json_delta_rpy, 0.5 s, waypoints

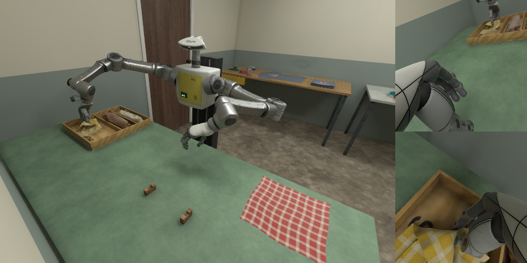R 707 -383 863, 9 29 -95, -1 -96 -29, 0, tips 18 49 132, 29 59 136, 6 59 134, -11 54 132. L 552 363 933, -9 -27 -96, -70 70 -13, 43, tips 14 -21 134, 25 -80 136, 6 -80 135, -11 -81 131. Base. Camera 1122 794 1410, -71 -50 -50, -59 80 3

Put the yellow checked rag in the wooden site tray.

{"right": {"position": {"x": 0.0, "y": -13.8, "z": -8.1}, "rotation": {"roll": 2.6, "pitch": 1.6, "yaw": 0.6}, "thumb": {"thumb_x": 1.8, "thumb_y": 22.8, "thumb_z": -12.0}, "index": {"index_x": -7.5, "index_y": -17.2, "index_z": -7.9}, "middle": {"middle_x": 0.5, "middle_y": -7.4, "middle_z": -3.3}, "ring": {"ring_x": 0.0, "ring_y": 1.7, "ring_z": 0.0}}, "left": {"position": {"x": -0.4, "y": 0.8, "z": -0.4}, "rotation": {"roll": 0.2, "pitch": 0.3, "yaw": -0.1}, "grip": 0.42, "thumb": {"thumb_x": -0.3, "thumb_y": 0.6, "thumb_z": 0.6}, "index": {"index_x": 0.0, "index_y": -0.2, "index_z": 0.0}, "middle": {"middle_x": 0.0, "middle_y": -0.6, "middle_z": 0.1}, "ring": {"ring_x": 0.0, "ring_y": -0.1, "ring_z": 0.0}}, "base": {"forward": 0.2, "left": -0.1, "turn_left": 0.0}}
